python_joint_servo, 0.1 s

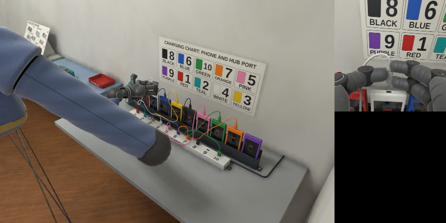R joints 42 31 -92 109 71 -47 112, 814 -27 1056, 98 9 -15, 9 -100 1, 3, tips 0 -15 158, 15 8 161, -15 13 160. Torso joints 914. Base. Camera 35 -951 1661, 58 61 -54, 73 -69 1
arm.servo_j([0.741, 0.537, -1.607, 1.900, 1.233, -0.820, 1.959])
arm.gripper.move(0.003)
arm.move_thumb(0.000, -0.015, 0.158)
arm.move_index(0.015, 0.008, 0.161)
arm.move_middle(-0.015, 0.013, 0.160)
torso.move(0.914)
base.move(0.000, 0.000, 0.000)

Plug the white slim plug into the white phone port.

arm.servo_j([0.743, 0.549, -1.615, 1.900, 1.210, -0.802, 1.984])
arm.gripper.move(0.000)
arm.move_thumb(0.000, -0.004, 0.152)
arm.move_index(0.015, -0.002, 0.155)
arm.move_middle(-0.015, 0.004, 0.155)
base.move(0.000, 0.000, -0.001)
